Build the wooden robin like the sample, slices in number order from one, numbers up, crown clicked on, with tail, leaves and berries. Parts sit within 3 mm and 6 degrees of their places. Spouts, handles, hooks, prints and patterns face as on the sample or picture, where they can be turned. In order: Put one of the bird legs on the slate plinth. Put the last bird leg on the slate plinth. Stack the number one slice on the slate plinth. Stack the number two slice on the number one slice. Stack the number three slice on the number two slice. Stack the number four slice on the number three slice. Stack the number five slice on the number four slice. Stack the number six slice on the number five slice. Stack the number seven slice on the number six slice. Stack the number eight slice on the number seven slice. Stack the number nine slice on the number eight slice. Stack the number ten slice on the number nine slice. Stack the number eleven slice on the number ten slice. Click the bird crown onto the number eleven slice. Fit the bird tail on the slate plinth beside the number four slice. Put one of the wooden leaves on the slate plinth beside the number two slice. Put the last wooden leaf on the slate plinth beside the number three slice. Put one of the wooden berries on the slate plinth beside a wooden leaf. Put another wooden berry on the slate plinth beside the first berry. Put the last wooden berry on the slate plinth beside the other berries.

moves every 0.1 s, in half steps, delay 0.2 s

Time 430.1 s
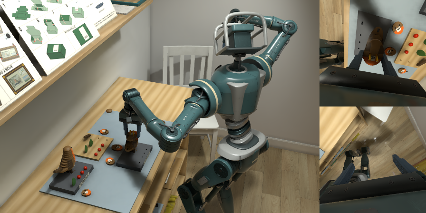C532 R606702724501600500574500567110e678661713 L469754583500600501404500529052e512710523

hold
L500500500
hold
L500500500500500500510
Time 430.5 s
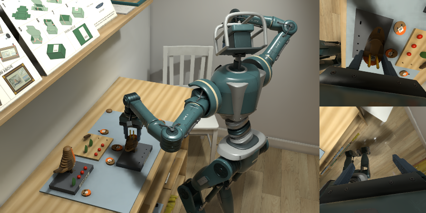C532 R606702724501600500574500567110e678661713 L469756583499600500404499529052e512710522

L500500500500500500509
hold
hold
hold
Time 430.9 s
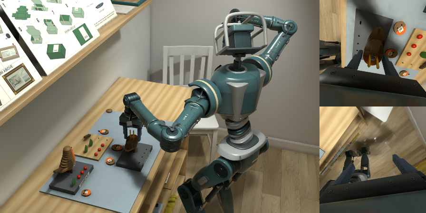C532 R606702724501600500574500567110e678661713 L469756583499600500404499529061e512710522

hold
L502482501500500500519
L504468508
L516470534501504498500
L528484562504506498500
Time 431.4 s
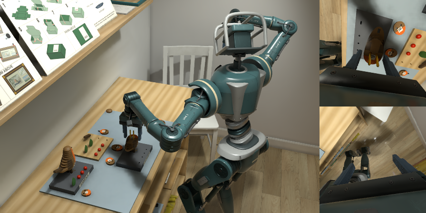C532 R606702724501600500574500567110e678661713 L469754583499600500404499529066e512710522

L541498587507510497500
L549510600508516498500e445492536
L554518606509518497500e438490546
L553522608511518495500e435488558
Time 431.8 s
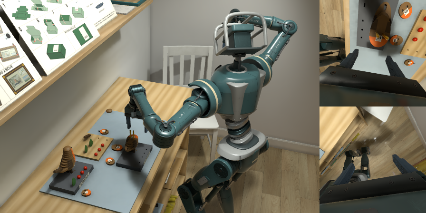C532 R606702724501600500574500567110e678661713 L477752601501600504407499536080e502708529

L552526609511518495500
L553530608511518495500
L554532606511516495500
L551534604511516495500
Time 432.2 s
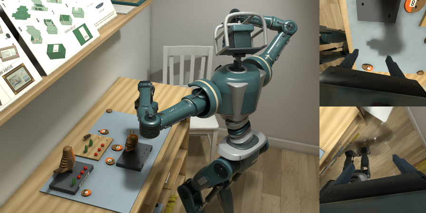C532 R606702724501600500574500567110e678661713 L489757624505599511412499548080e487705543

L549538600509516494500e447496597
L546540593509516494500e455500600
L536536577508510496500e469504583
L527534554504506498500
